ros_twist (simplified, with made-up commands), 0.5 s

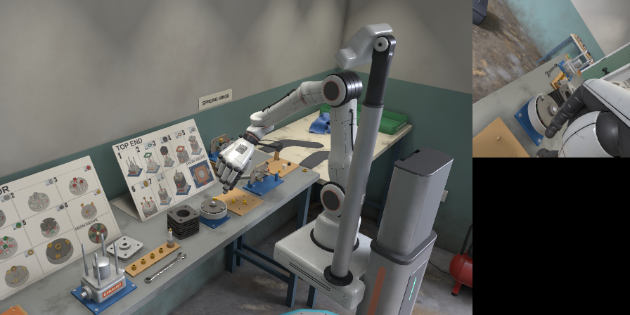R 471 138 91, 22 22 -95, -33 93 14, 9, tips 22 45 177, 22 88 178, 9 62 105, -14 57 93, -30 55 84. Base. Camera -522 1084 875, 64 -63 -43, -68 -73 5

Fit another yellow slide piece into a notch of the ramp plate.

twist: {linear: {x: -0.003, y: -0.055, z: -0.015}, angular: {x: 0.19, y: -0.50, z: 0.89}}
gripper: {position: 0.009}
thumb: {thumb_x: 0.000, thumb_y: 0.000, thumb_z: 0.000}
index: {index_x: 0.000, index_y: 0.000, index_z: 0.000}
middle: {middle_x: 0.000, middle_y: 0.000, middle_z: 0.000}
ring: {ring_x: 0.000, ring_y: 0.000, ring_z: 0.000}
little: {little_x: 0.000, little_y: 0.000, little_z: 0.000}
cmd_vel: {linear: {x: 0.000, y: 0.000}, angular: {z: 0.000}}
